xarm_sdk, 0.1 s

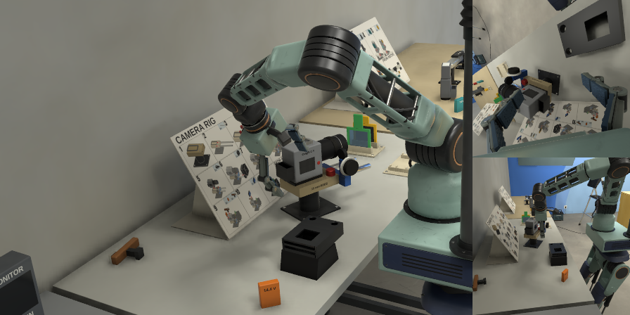R 407 -33 196, -10 -53 -84, 7 84 -54, 124. Base. Camera -401 1293 870, 55 -75 -38, -83 -55 -10
arm.set_servo_cartesian([406.9, -32.9, 195.7, -147.5, -2.5, 173.6])
arm.set_gripper_position(764)
base.move(0.0, 0.0, 0.0)

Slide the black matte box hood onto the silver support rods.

arm.set_servo_cartesian([394.0, -6.9, 183.7, -146.1, 7.0, 161.1])
base.move(-0.1, 0.1, 0.0)
